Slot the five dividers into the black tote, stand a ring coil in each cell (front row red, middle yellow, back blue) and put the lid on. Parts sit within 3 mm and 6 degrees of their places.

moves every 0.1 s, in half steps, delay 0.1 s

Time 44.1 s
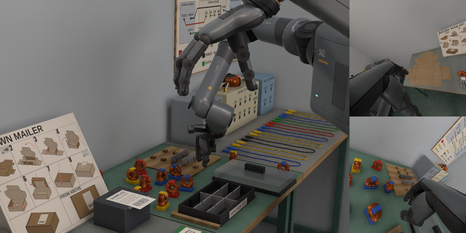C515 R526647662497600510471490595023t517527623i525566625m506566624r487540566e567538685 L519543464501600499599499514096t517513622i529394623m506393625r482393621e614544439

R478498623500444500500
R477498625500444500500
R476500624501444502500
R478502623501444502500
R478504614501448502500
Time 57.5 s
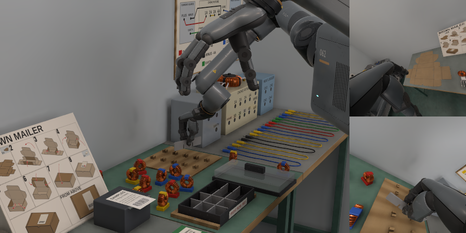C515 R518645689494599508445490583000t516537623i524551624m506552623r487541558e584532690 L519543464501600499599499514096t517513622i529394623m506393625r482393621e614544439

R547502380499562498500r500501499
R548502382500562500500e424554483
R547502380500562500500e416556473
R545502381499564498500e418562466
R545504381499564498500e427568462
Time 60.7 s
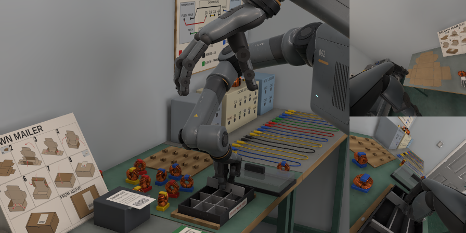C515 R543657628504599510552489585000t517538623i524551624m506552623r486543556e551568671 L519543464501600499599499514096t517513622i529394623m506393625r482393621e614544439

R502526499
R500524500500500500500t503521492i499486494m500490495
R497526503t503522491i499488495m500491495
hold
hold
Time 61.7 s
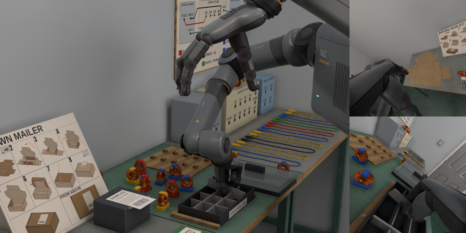C515 R543660628504599510552490585000t517539622i524553624m506553623r486543556e551570670 L519543464501600499599499514096t517513622i529394623m506393625r482393621e614544439

R502488499493498494500
R502488499493500492500
R502492499494500491500
R500496500
R498498501499500496500
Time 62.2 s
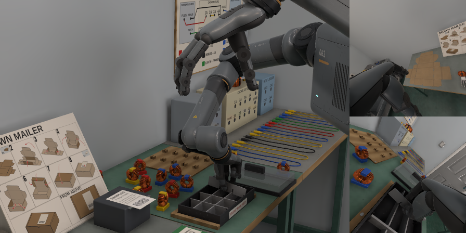C515 R544657628510599505550491586000t517539622i524553625m506553623r486543556e552568671 L519543464501600499599499514096t517513622i529394623m506393625r482393621e614544439

hold
hold
R502500499
R502502499
R500504500497500499500
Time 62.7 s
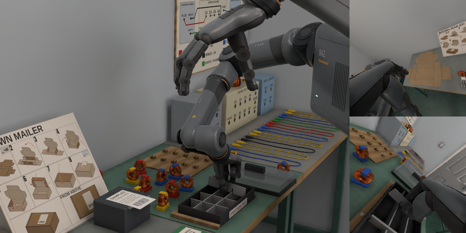C515 R544657628511599505550491586000t517539622i524553625m506553623r486543556e552568671 L519543464501600499599499514096t517513622i529394623m506393625r482393621e614544439

R500506500496500495500
R501506502496500495500
R498508501496500495500
R498510501498500494500
R498512501
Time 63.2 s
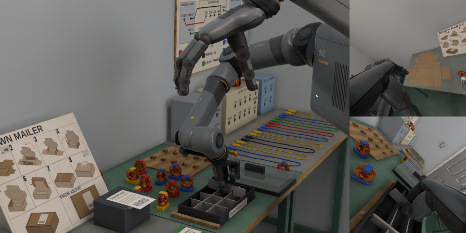C515 R543659628515599502550491586000t517539622i524553625m506553623r486543556e552569671 L519543464501600499599499514096t517513622i529394623m506393625r482393621e614544439

R498512501499500498500
R498512501497500499500
R498510501
R500510500
R500510500
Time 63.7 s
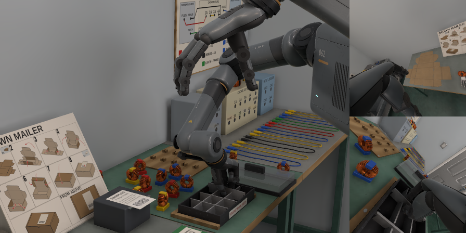C515 R543662628516599500550491586000t517539622i524553625m506553623r486543556e552570670 L519543464501600499599499514096t517513622i529394623m506393625r482393621e614544439

R498510501
R498510501
hold
hold
Rt502518492i499489495m500491495
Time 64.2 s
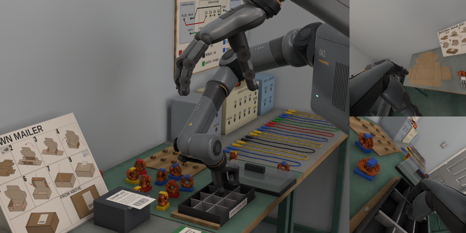C515 R543664628516599501550491586000t517539622i524553625m506553623r486543556e552571670 L519543464501600499599499514096t517513622i529394623m506393625r482393621e614544439

R500500500t501508497i500495498m500496498
Rt500499500i500501500m500501500
Rt500499500i500501500
R498498501t500498500i500502500m500502500
R498490501t500498500i500502500m500502500
R500460500t500496500i500505500m500505500r500500501
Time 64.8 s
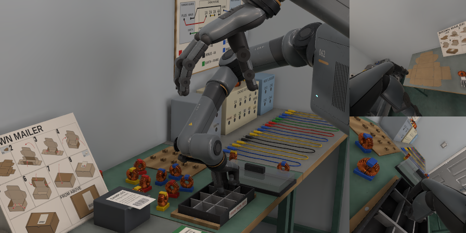C515 R543664628516599501550491586002t517537623i524555625m506555624r486543556e552571670 L519543464501600499599499514096t517513622i529394623m506393625r482393621e614544439

R503432503t500489501i501515500m500511501r500499505
R527424526499498498500t500489501m500512501
R555436551499494498500i501509500r500499505
R577464575499492496500r500499505
R590488591497492497500r500499505
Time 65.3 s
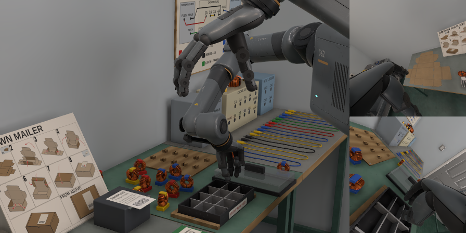C515 R551647635516599500547492588027t517526623i526569625m506568625r487542562e562556682 L519543464501600499599499514096t517513622i529394623m506393625r482393621e614544439

R594498596497490497500r500499504
R595500594499490496500
R595500594499490496500
R595498594497492499500
R595498594497492499500
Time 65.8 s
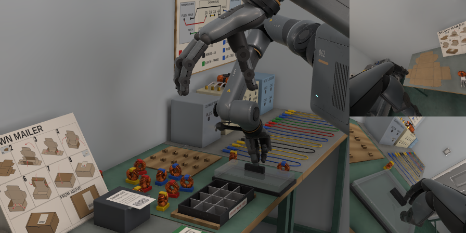C515 R577647661519598498539494592028t516525623i526569625m506569625r487540566e585535691 L519543464501600499599499514096t517513622i529394623m506393625r482393621e614544439

R590500591499490496500
R568512568
R541524540499496498500
R516518519
hold
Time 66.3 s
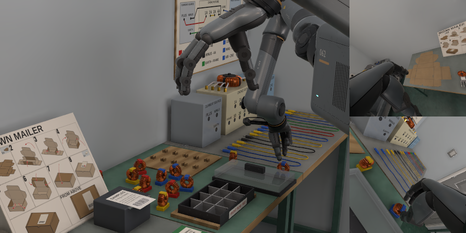C515 R595650679520598498533495594028t516525623i526569625m506569625r487540566e593526689 L519543464501600499599499514096t517513622i529394623m506393625r482393621e614544439

R500500500
hold
R502504499t500503500i500497500m500497500
R502518499t500505500i499494500m500495500
R504532500500502500500m500495500
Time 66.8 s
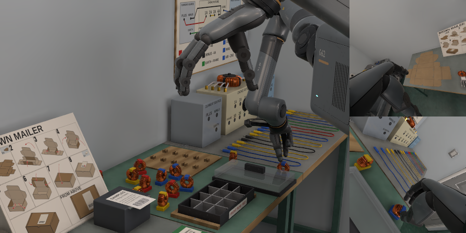C515 R595651679520598498533495594025t517526623i525568625m506567625r487540566e592528690 L519543464501600499599499514096t517513622i529394623m506393625r482393621e614544439

R504530500t500504500i499494500m500495500
R502518499t500504500i499494500m500495500
R500508500t501503499i500497499m500498499
Rt502513496i499493497m500495497r500500498
Rt503523492i499489496m500491495r500500497
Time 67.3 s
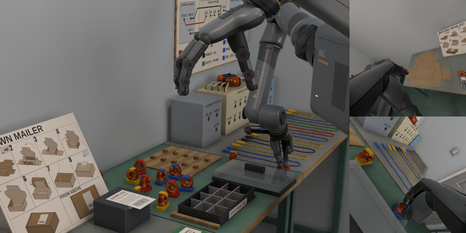C515 R596657680520598498534495594018t516529624i525563625m506563625r487540566e590532691 L519543464501600499599499514096t517513622i529394623m506393625r482393621e614544439

Rt503526490i499487495m500489495
R500500500t503525491r500500497
Rm500489495r500500497
hold
R500496500r500500497
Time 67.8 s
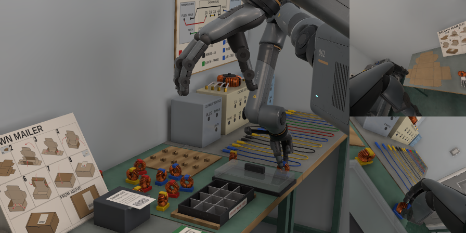C515 R596657679520598498534495594015t516531623i525562624m506562624r487541562e590532691 L519543464501600499599499514096t517513622i529394623m506393625r482393621e614544439

R500478500
R499456498
R491426493500508500500r500501498
R480410487500518500500
R461438472500536500500
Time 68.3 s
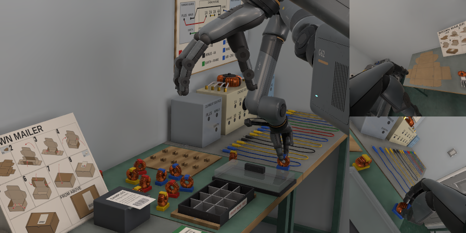C515 R594645679520598497538495592015t516531623i525562624m506562624r487541559e597518687 L519543464501600499599499514096t517513622i529394623m506393625r482393621e614544439

R441476459500552500500r500501498
R428498455498560501500
R427502456498562501500
R428502455498562501500
R432500454498560501500
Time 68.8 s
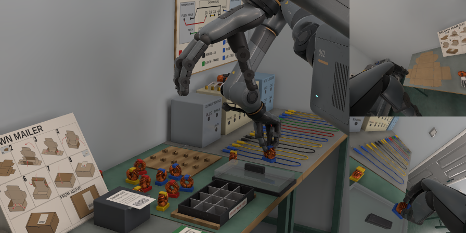C515 R578639667516598488578495562015t516531623i525562624m506562624r486542556e591526689 L519543464501600499599499514096t517513622i529394623m506393625r482393621e614544439

R434500453498560501500
R431500452498560501500
R430500454498560501500
R431500456499560503500
R433500456499560503500e475518497
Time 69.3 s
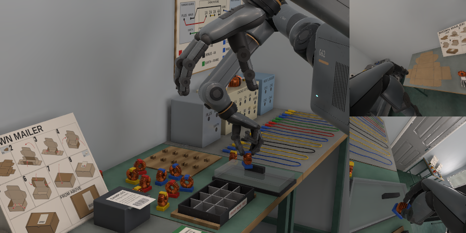C515 R559639654507598481599495510015t516531623i525562624m506562624r486542556e583535690 L519543464501600499599499514096t517513622i529394623m506393625r482393621e614544439

R434500453498560501500e475516497
R434502453498560501500e480518497
R438510458499556503500e481520497
R457528472501540502500
R480542487501520502500
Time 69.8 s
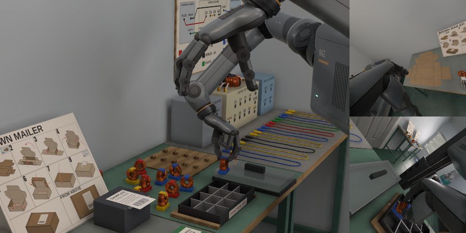C515 R541641642496598480590495457015t516531623i525562624m506562624r486542556e577541689 L519543464501600499599499514096t517513622i529394623m506393625r482393621e614544438

R495532493499508503500
R499512498
R503500501500500500500
hold
R500500500
